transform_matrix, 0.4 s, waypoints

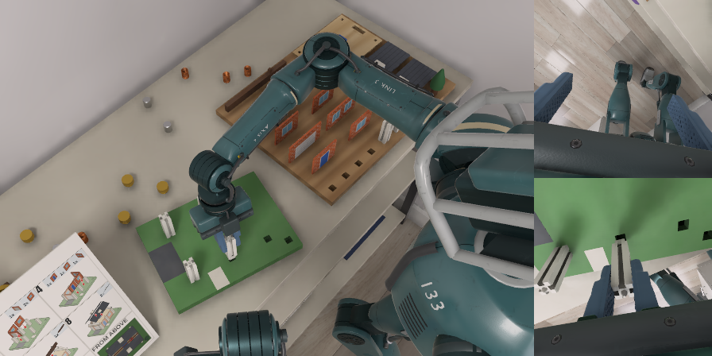R 460 -102 97, -14 16 -98, -76 -65 0, 19. L 349 187 261, 0 0 -100, 0 -100 0, 110. Base. Camera 295 368 1114, 10 -53 -84, -98 -18 0
right matrix: 0.640 -0.757 -0.135 0.460 -0.739 -0.654 0.163 -0.102 -0.212 -0.004 -0.977 0.097; gripper: 0.019
left matrix: 1.000 0.000 0.001 0.349 0.000 -1.000 0.000 0.187 0.001 0.000 -1.000 0.261; gripper: 0.110
base: 0.000 0.000 0.000

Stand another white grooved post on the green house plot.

right matrix: 0.634 -0.762 -0.132 0.460 -0.744 -0.647 0.164 -0.104 -0.210 -0.006 -0.978 0.092; gripper: 0.000
left matrix: 1.000 0.000 0.000 0.349 0.000 -1.000 0.000 0.187 0.000 0.000 -1.000 0.261
